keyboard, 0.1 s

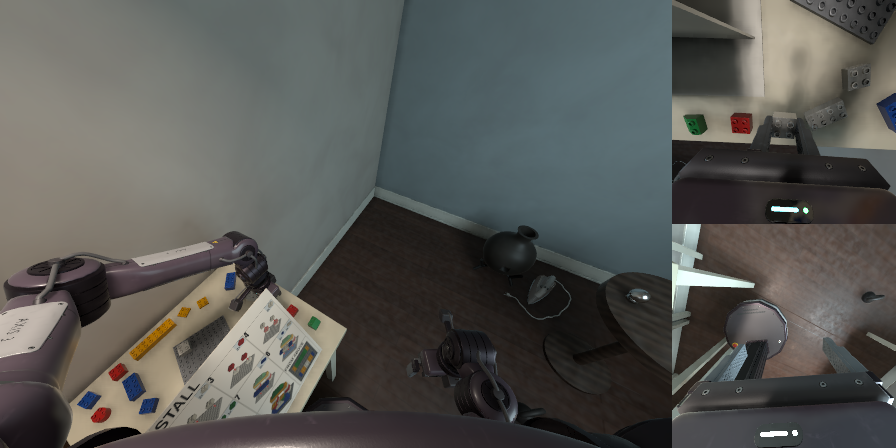R 248 688 113, 0 100 0, 100 0 2, 110. L -225 750 327, 0 100 0, -83 0 55, 30. Base. Camera 804, 0 75 66, 100 0 0

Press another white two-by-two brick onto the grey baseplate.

L> a18 r8 s9 e2 x10
